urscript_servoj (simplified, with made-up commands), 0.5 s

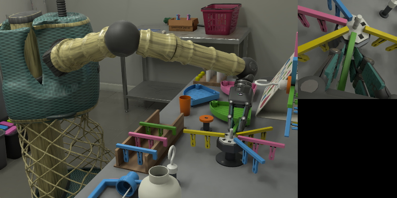R joints 121 51 40 83 85 99 138, 759 -626 77, -27 -60 -76, -91 42 0, 21. Torso joints 534. Camera 467 -1692 615, -1 93 -36, 100 -1 -5
servoj([2.1068, 0.8852, 0.7063, 1.4498, 1.4810, 1.7315, 2.4006])
rq_move(206)
set_torso([0.534])

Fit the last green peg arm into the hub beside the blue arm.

servoj([2.1505, 0.8793, 0.7086, 1.4566, 1.4863, 1.7640, 2.3831])
rq_move(186)
